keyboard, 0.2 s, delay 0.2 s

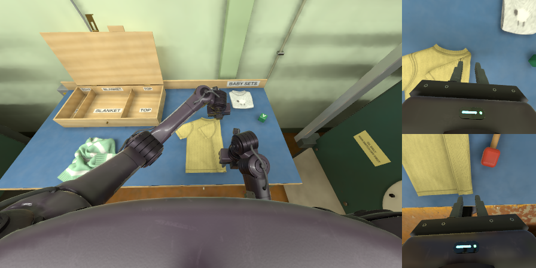R 120 583 207, -9 100 0, 100 9 1, 28. L 100 584 493, 13 92 38, 99 -14 1, 29. Base. Head 0 57. Camera 665, 0 84 54, 100 0 0

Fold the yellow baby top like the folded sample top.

R> z3
